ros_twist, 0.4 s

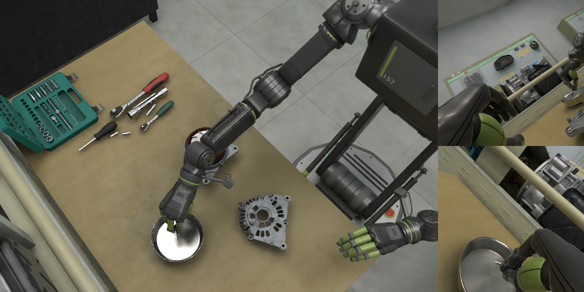R 719 -175 815, 32 12 -94, 87 35 35, 0, tips 14 43 124, 23 49 125, 7 52 126, -10 42 58, -22 41 52. L 425 167 890, 75 -35 -57, -52 24 -82, 29, tips 15 -25 124, 20 -69 125, 4 -69 125, -12 -70 121, -27 -72 110. Camera 855 181 1968, -30 -37 -88, -76 65 -1

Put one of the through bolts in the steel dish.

right_twist: {linear: {x: 0.012, y: 0.006, z: -0.066}, angular: {x: 0.00, y: 0.00, z: 0.00}}
right_gripper: {position: 0.000}
right_thumb: {thumb_x: -0.003, thumb_y: -0.006, thumb_z: 0.001}
right_index: {index_x: 0.001, index_y: 0.003, index_z: -0.001}
right_middle: {middle_x: 0.001, middle_y: 0.003, middle_z: 0.001}
right_ring: {ring_x: 0.001, ring_y: -0.004, ring_z: 0.009}
right_little: {little_x: -0.001, little_y: -0.002, little_z: 0.007}
left_twist: {linear: {x: 0.000, y: 0.000, z: 0.000}, angular: {x: 0.00, y: 0.00, z: 0.00}}
left_gripper: {position: 0.029}
left_thumb: {thumb_x: 0.000, thumb_y: 0.000, thumb_z: 0.000}
left_index: {index_x: 0.000, index_y: 0.000, index_z: 0.000}
left_middle: {middle_x: 0.000, middle_y: 0.000, middle_z: 0.000}
left_ring: {ring_x: 0.000, ring_y: 0.000, ring_z: 0.000}
left_little: {little_x: 0.000, little_y: 0.000, little_z: 0.000}
